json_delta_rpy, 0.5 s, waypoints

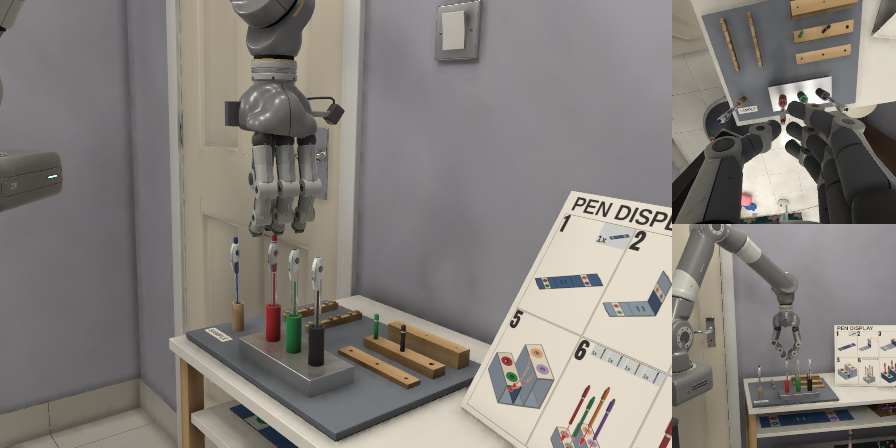R 570 -133 974, 1 0 -100, 44 -90 0, 6, tips 0 -16 176, 30 13 178, 0 13 178, -30 13 178. Base. Camera 648 -931 1118, 1 98 -19, 100 0 3

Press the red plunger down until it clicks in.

{"arm": {"position": {"x": -0.9, "y": 0.3, "z": -5.3}, "grip": 0.00, "thumb": {"thumb_x": 0.0, "thumb_y": 6.0, "thumb_z": 0.0}, "index": {"index_x": 0.0, "index_y": -6.1, "index_z": 0.0}, "middle": {"middle_x": 0.0, "middle_y": -7.1, "middle_z": -1.1}, "ring": {"ring_x": 0.0, "ring_y": -6.1, "ring_z": 0.0}}, "base": {"forward": -0.1, "left": 0.0, "turn_left": 0.0}}
